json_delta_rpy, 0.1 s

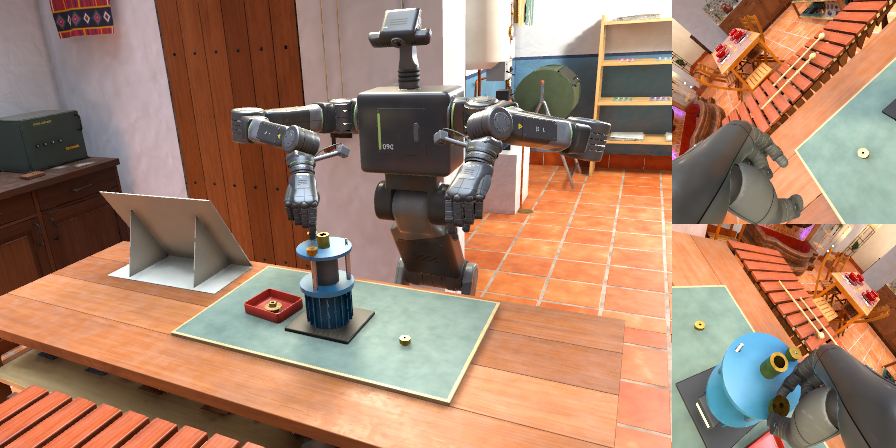R 538 -40 1072, 0 0 -100, 88 47 0, 10, tips 15 28 124, 16 61 125, 7 45 62, -10 43 56, -22 42 50. L 534 312 1114, 0 0 -100, -99 15 0, 21, tips 15 -22 124, 15 -72 125, 7 -43 74, -10 -40 66, -21 -39 59. Base. Camera 1573 611 1519, -82 -47 -33, -47 88 -7

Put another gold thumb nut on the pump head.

{"right": {"position": {"x": 0.3, "y": 0.1, "z": -0.2}, "rotation": {"roll": -0.3, "pitch": 0.0, "yaw": -5.5}, "grip": 0.00}}
